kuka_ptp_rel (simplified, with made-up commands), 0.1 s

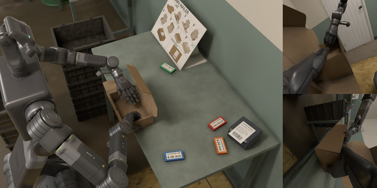R joints 41 47 -82 112 7 -31 -13, 424 -96 40, 73 -6 -68, 2 100 -7, 17, tips 15 41 123, 21 76 125, 4 71 125, -12 68 121, -28 73 109. L joints 32 34 -48 71 111 -60 -79, 427 114 8, -9 -42 -90, -19 90 -39, 27, tips 52 -105 74, 27 -144 96, 4 -150 106, -17 -144 98, -40 -123 85. Torso joints 373. Base. Camera 72 -1005 1415, 25 60 -76, 91 -41 -3

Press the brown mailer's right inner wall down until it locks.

R: PTP_REL {A1 0.26, A2 0.19, A3 -0.02, A4 0.42, A5 0.31, A6 -0.26, A7 -0.08}
R: GRIP(1.6)
R: SET_thumb({thumb_x -0.5, thumb_y -1.1, thumb_z 1.1})
L: PTP_REL {A1 -0.02, A2 0.02, A3 0.00, A4 0.05, A5 0.00, A6 0.02, A7 0.01}
L: GRIP(27.5)
L: SET_thumb({thumb_x -1.0, thumb_y -0.1, thumb_z -0.1})
